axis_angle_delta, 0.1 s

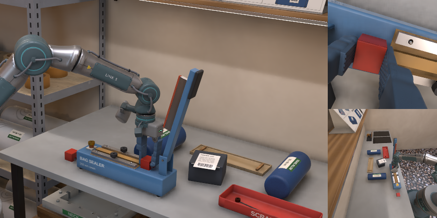R 382 -514 92, 0 1 -100, 26 97 1, 34. Base. Camera -1101 -1032 854, 90 28 -34, 31 -95 4

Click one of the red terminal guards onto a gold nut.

position: 0.0 0.0 0.0; rotation: 0.84 0.50 0.23 0.1; gripper: 4.5
base: 0.0 0.0 0.0
